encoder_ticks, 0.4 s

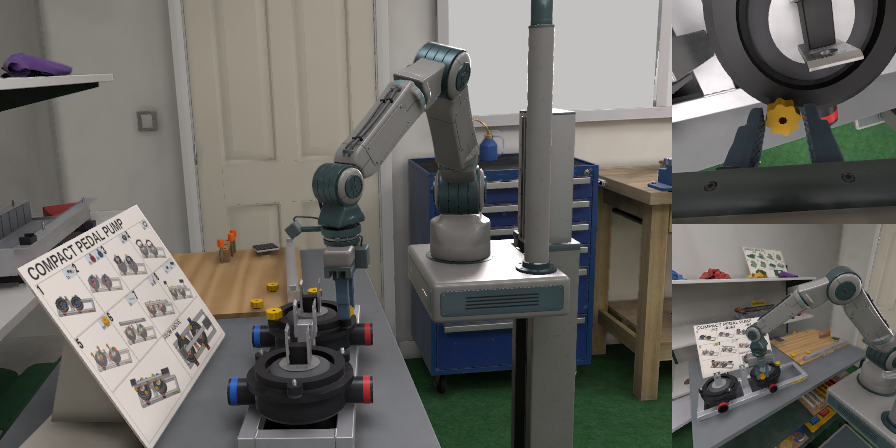R joints -73 37 -25 93 19 56 55, 367 444 976, -3 -2 -100, -25 -97 3, 33. Torso joints 545. Base. Camera 435 1627 1399, -5 -97 -22, -100 6 -4
1222,2470,1764,3110,2259,2680,2678,33,545,0,0,2048

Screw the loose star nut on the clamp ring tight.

1317,2449,1902,3112,2158,2663,2138,33,545,0,0,2048
